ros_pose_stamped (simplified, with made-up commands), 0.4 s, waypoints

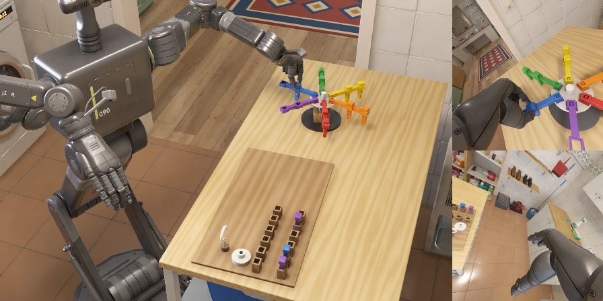R 431 -256 378, 0 0 -100, 100 0 0, 96, tips 15 -12 123, 21 106 124, 4 106 125, -13 107 122, -28 104 102. L 182 652 118, 17 4 -98, 26 -97 0, 4, tips 15 -35 124, 16 -62 125, 7 -45 62, -10 -43 56, -22 -42 51. Base. Camera 1416 -774 1352, -58 51 -63, 68 73 -3
right_pose: {position: {x: 0.4305, y: -0.2558, z: 0.3783}, orientation: {x: -0.707, y: -0.707, z: 0.001, w: 0.000}}
right_gripper: {position: 0.0960}
right_thumb: {thumb_x: 0.0149, thumb_y: -0.0120, thumb_z: 0.1231}
right_index: {index_x: 0.0211, index_y: 0.1056, index_z: 0.1242}
right_middle: {middle_x: 0.0039, middle_y: 0.1063, middle_z: 0.1253}
right_ring: {ring_x: -0.0125, ring_y: 0.1067, ring_z: 0.1216}
right_little: {little_x: -0.0281, little_y: 0.1044, little_z: 0.1022}
left_pose: {position: {x: 0.1821, y: 0.6516, z: 0.1180}, orientation: {x: -0.987, y: -0.131, z: -0.088, w: 0.011}}
left_gripper: {position: 0.0035}
left_thumb: {thumb_x: 0.0153, thumb_y: -0.0348, thumb_z: 0.1241}
left_index: {index_x: 0.0155, index_y: -0.0618, index_z: 0.1250}
left_middle: {middle_x: 0.0068, middle_y: -0.0449, middle_z: 0.0623}
left_ring: {ring_x: -0.0100, ring_y: -0.0429, ring_z: 0.0560}
left_little: {little_x: -0.0219, little_y: -0.0415, little_z: 0.0511}
base: {forward: 0.0000, left: 0.0000, turn_left: 0.000}

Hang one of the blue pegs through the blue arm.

right_pose: {position: {x: 0.4304, y: -0.2558, z: 0.3783}, orientation: {x: -0.707, y: -0.707, z: 0.001, w: 0.001}}
left_pose: {position: {x: 0.1815, y: 0.6518, z: 0.1210}, orientation: {x: -0.987, y: -0.132, z: -0.088, w: 0.011}}
left_gripper: {position: 0.0027}
left_thumb: {thumb_x: 0.0153, thumb_y: -0.0338, thumb_z: 0.1241}
left_index: {index_x: 0.0154, index_y: -0.0628, index_z: 0.1249}
left_middle: {middle_x: 0.0067, middle_y: -0.0449, middle_z: 0.0622}
left_ring: {ring_x: -0.0101, ring_y: -0.0432, ring_z: 0.0558}
left_little: {little_x: -0.0215, little_y: -0.0415, little_z: 0.0511}
base: {forward: -0.0001, left: 0.0002, turn_left: 0.000}
